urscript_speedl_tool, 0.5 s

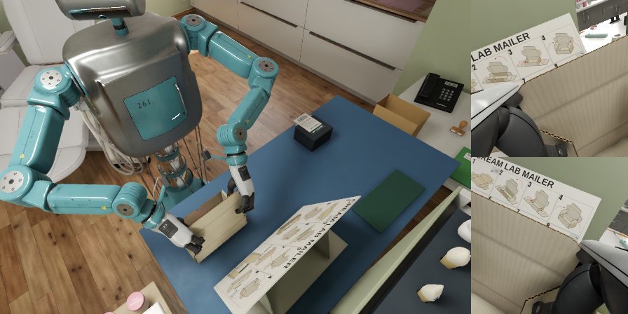R -158 737 311, 29 93 25, 65 0 -76, 24, tips 14 26 124, 21 64 124, 4 65 124. L -43 737 407, -29 93 -24, -64 0 76, 24, tips 14 -26 124, 21 -64 124, 4 -65 125. Base. Camera 898, -5 77 63, 100 6 0

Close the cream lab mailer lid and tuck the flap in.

speedl(in_tool([0.009, 0.005, 0.005, 0.00, 0.00, 0.00]), a=5) # right
rq_move(255) # right
set_thumb([0.001, 0.010, -0.001]) # right
set_index([0.000, -0.015, -0.001]) # right
set_middle([0.000, -0.012, -0.002]) # right
speedl(in_tool([0.009, -0.005, 0.004, 0.00, 0.00, 0.00]), a=5) # left
rq_move(255) # left
set_thumb([0.001, -0.006, -0.001]) # left
set_index([0.000, 0.012, -0.003]) # left
set_middle([0.000, 0.010, -0.001]) # left
set_base([0.000, 0.000, 0.000])
